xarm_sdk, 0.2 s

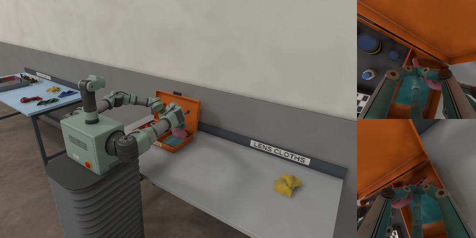R 753 -17 134, 56 9 -82, -71 -47 -53, 0, tips 0 -12 145, 6 3 143, -4 4 143. L 755 95 133, 56 -9 -82, 69 -50 52, 0, tips 0 10 144, 4 0 142, -5 -5 143. Base. Camera -561 -948 966, 73 53 -43, 59 -80 1
right.set_servo_cartesian([753.5, -16.6, 134.1, -147.2, -11.5, -63.9])
right.set_gripper_position(2)
right.move_thumb(0.0, -12.0, 145.3)
right.move_index(6.2, 2.8, 142.8)
right.move_middle(-4.2, 3.9, 142.8)
left.set_servo_cartesian([754.6, 94.6, 132.6, 147.7, -12.5, 61.8])
left.set_gripper_position(0)
left.move_thumb(0.0, 9.5, 143.7)
left.move_index(4.2, -0.4, 141.9)
left.move_middle(-5.4, -4.9, 143.4)
base.move(0.0, 0.0, 0.0)

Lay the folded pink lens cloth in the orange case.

right.set_servo_cartesian([734.5, -16.1, 117.4, -148.8, -10.9, -63.6])
right.set_gripper_position(0)
right.move_thumb(0.0, 0.7, 138.3)
right.move_index(-6.7, -3.6, 134.5)
right.move_middle(7.8, -4.4, 134.5)
left.set_servo_cartesian([735.7, 95.8, 117.0, 149.1, -11.6, 61.5])
left.move_thumb(0.0, -0.5, 138.2)
left.move_index(-7.9, 4.8, 133.7)
left.move_middle(8.2, 4.3, 133.5)
